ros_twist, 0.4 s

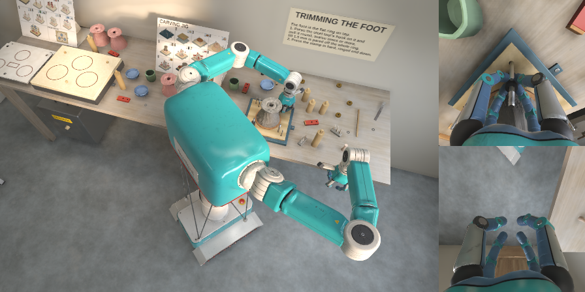R 351 -373 189, 0 0 -100, 100 -7 0, 27, tips 0 -20 123, 21 0 123, 0 20 123, -20 0 123. L 508 104 54, 0 1 -100, 65 -76 -1, 14, tips 0 13 122, 14 0 123, 0 -14 122, -13 0 122. Base. Camera -294 -520 1256, 28 44 -86, 84 -53 0

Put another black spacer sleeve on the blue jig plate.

right_twist: {linear: {x: 0.000, y: 0.000, z: 0.000}, angular: {x: 0.00, y: 0.00, z: 0.00}}
right_gripper: {position: 0.027}
right_thumb: {thumb_x: 0.000, thumb_y: 0.000, thumb_z: 0.000}
right_index: {index_x: 0.000, index_y: 0.000, index_z: 0.000}
right_middle: {middle_x: 0.000, middle_y: 0.000, middle_z: 0.000}
right_ring: {ring_x: 0.000, ring_y: 0.000, ring_z: 0.000}
left_twist: {linear: {x: 0.000, y: 0.000, z: 0.000}, angular: {x: 0.00, y: 0.00, z: 0.00}}
left_gripper: {position: 0.013}
left_thumb: {thumb_x: 0.000, thumb_y: 0.024, thumb_z: 0.012}
left_index: {index_x: 0.031, index_y: -0.005, index_z: 0.015}
left_middle: {middle_x: -0.003, middle_y: -0.031, middle_z: 0.017}
left_ring: {ring_x: -0.025, ring_y: -0.005, ring_z: 0.013}
cmd_vel: {linear: {x: 0.000, y: 0.000}, angular: {z: 0.000}}
